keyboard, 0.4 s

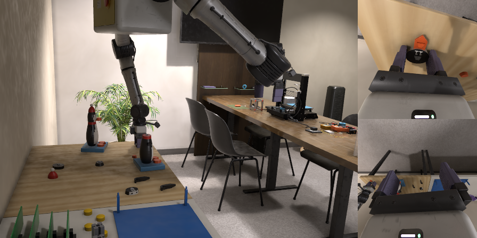R 358 187 1311, 0 100 0, 45 0 -89, 94. L -187 509 1664, 0 100 0, 32 0 -95, 47. Base. Camera 1323, 1 22 98, 100 -4 0

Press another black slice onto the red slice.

L> d2 r25 s6 x10
